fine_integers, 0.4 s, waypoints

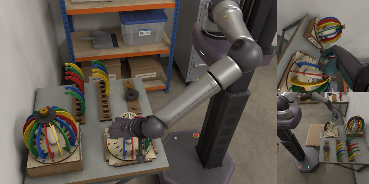R 526 280 171, -10 -50 -86, 95 -30 6, 18, tips 15 30 124, 24 63 125, 6 63 125, -10 38 62, -21 39 56. Base. Camera 593 923 991, -15 -72 -67, -98 19 1
52578,27970,17124,22114,15983,-5468,1796,1456,2984,12405,2402,6272,12537,649,6288,12502,-969,3829,6191,-2140,3902,5571,0,0,0

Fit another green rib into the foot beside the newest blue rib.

57244,20366,18618,16955,20574,-3988,1801,1465,3090,12400,2387,6315,12525,647,6341,12505,-966,4048,6595,-2145,3901,5820,-31,-23,-1
